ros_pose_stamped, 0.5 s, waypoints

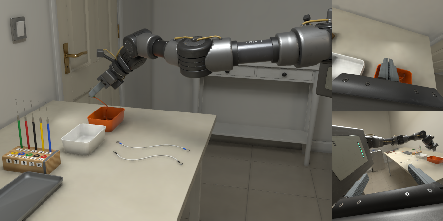R 348 -115 291, -25 97 -7, 97 25 5, 110. L 758 599 139, 60 42 -69, 57 -82 0, 2. Camera -383 1350 533, 67 -66 -32, -70 -72 1
right_pose: {position: {x: 0.3478, y: -0.1155, z: 0.2907}, orientation: {x: -0.432, y: -0.591, z: -0.432, w: 0.528}}
right_gripper: {position: 0.1100}
left_pose: {position: {x: 0.7578, y: 0.5992, z: 0.1392}, orientation: {x: -0.876, y: -0.274, z: -0.377, w: 0.120}}
left_gripper: {position: 0.0025}

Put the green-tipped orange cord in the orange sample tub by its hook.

right_pose: {position: {x: 0.3476, y: -0.1155, z: 0.2908}, orientation: {x: -0.432, y: -0.590, z: -0.432, w: 0.528}}
left_pose: {position: {x: 0.7437, y: 0.5870, z: 0.0414}, orientation: {x: -0.884, y: -0.275, z: -0.361, w: 0.112}}
left_gripper: {position: 0.0003}
